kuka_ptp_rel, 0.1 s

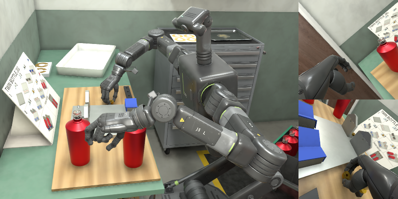R joints 125 78 -122 128 80 -45 15, 431 -256 29, 1 0 -100, 80 60 1, 20, tips 15 27 124, 23 63 125, 6 62 125, -10 42 56, -22 41 51. L joints 119 89 -85 114 82 -53 20, 512 397 238, 42 -8 -91, -89 15 -42, 40, tips 15 -19 124, 24 -75 126, 7 -74 125, -10 -40 66, -21 -39 59. Torso joints 175. Base. Camera 536 1123 762, -19 -87 -46, -98 19 5

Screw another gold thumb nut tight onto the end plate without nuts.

R: PTP_REL {A1 0.94, A2 -1.14, A3 1.40, A4 -1.06, A5 3.50, A6 -1.24, A7 -2.35}
R: GRIP(5.4)
